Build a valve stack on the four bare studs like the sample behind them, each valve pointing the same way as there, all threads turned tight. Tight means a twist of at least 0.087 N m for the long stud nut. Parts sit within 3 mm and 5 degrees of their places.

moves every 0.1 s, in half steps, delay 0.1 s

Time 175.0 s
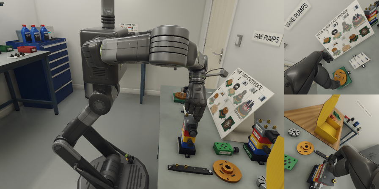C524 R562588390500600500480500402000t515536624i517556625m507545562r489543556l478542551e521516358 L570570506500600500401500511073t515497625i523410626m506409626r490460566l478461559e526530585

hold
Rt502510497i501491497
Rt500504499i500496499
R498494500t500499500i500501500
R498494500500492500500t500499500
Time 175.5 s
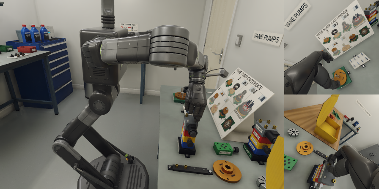C524 R562588390500600500480500402001t515535624i516557625m507545562r489543556l478542551e521516358 L570570506500600500401500511073t515497625i523410626m506409626r490460566l478461559e526530585

R498496500500482500500t500498500i500502500
R498498500500460500500t500498500i500502500
R498498500500436500500t500497500i500503500e473490475
R499498498500408500500t500498500m500500502r500499502l500499501
R497498497500388500500i499503500m500499505r500498503l501498503e431492443
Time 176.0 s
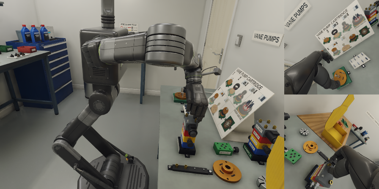C524 R562588390500600500520500402006t515531624i516560625m507545563r489543557l478542551e516514353 L571570506500600500401500511073t515497625i523410626m506409626r490460566l478461559e526529585

R497500497500376500500m500497506r501497504l501498505
R496498499500370500500m499499507r500499506l501499503e394512428
R498498500500372500500
R498498500500378498500m500501504r500500504l500500502
R498500500500390498500m500500502e396530453
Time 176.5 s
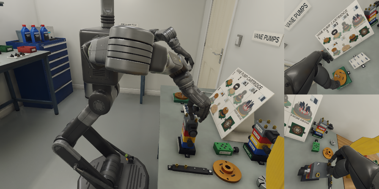C524 R561588390499600500594501467007t515531624i516562625m506543571r490540564l478540556e492518337 L570569505500600500401500511073t515497625i523410626m506409626r490460566l478461559e526530585

R500498500500400498500m500500502r500500502
R500498500500410500500m500500502l500500502
R500498498500416500500
R502498499502420500500l501500501
R502498500502422500500e497520497
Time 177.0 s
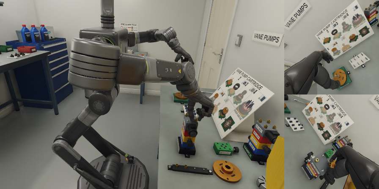C524 R561588390500600500592500540007t515531624i515562625m507543574r490540566l478540559e480522332 L570569505500600500401500511073t515497625i523410626m506409626r490460566l478461559e526530585

R502498500500422500500l501499501
R500500500500420500500
R500498502500416498500
R499498504500412500500
R499498504500400500500
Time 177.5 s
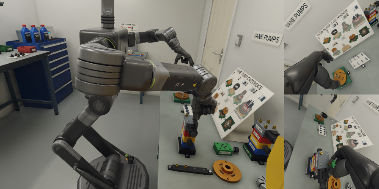C524 R562588390500600500548500588007t515531624i515562625m507543574r490540566l479539560e485525334 L570569505500600500401500511073t515497625i523410626m506409626r490460566l478461559e526530585

R500498502500384500500
R500498502500374500500
R499498504500370500500e603498553
R499498504500370500500
R498498501500370500500
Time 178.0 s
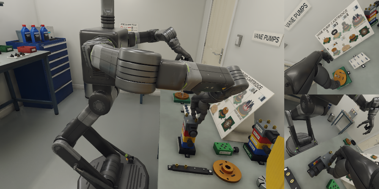C524 R562588390500600500461500592007t515531624i515562625m507543574r490540566l479539560e502526341 L570569505500600500401500511073t515497625i523410626m506409626r490460566l478461559e526530585

R498498501498368500500e585494567
R498498500498368500500
R498498500496368499500e560484559
R496500499496372499500
R498498500496388499500e527480533
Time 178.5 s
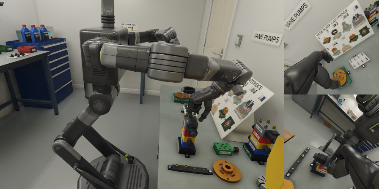C524 R562588390500600501400500510007t515531624i515562625m507543574r490540566l479539560e521525355 L570570506500600500401500511073t515497625i523410626m506409626r490460566l478461559e526529585

R498496500498412500500e516466526
R499496498498446500500
hold
hold
hold
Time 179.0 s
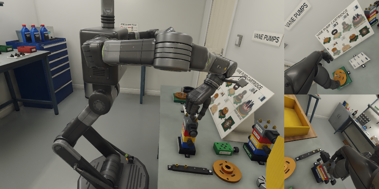C524 R562588390500600500409500459007t515531624i515562625m507543574r490540566l479539560e525520360 L570570506500600500401500511073t515497625i523410626m506409626r490460566l478461559e526529585

hold
R498500501500500500500t500505500i500496500
hold
Ri500495500
Rt500504500i500495500
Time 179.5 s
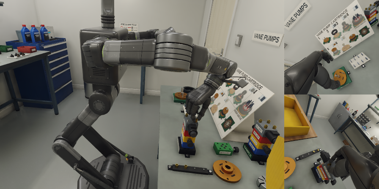C524 R562588390500600500409500459001t515535624i516559625m507543574r490540566l479539560e525520361 L570570506500600500401500511073t515497625i523410626m506409626r490460566l478461559e526530585

Rt500499500i500495500
Rt501504499i501496499
R498498500500508500500t501508497i501493497m500500498r500500498l500500498
R500498500500522500500t501513496i502490496m500500497r500500497l501500497
R500498500500546500500t501512496i502490496m500500497
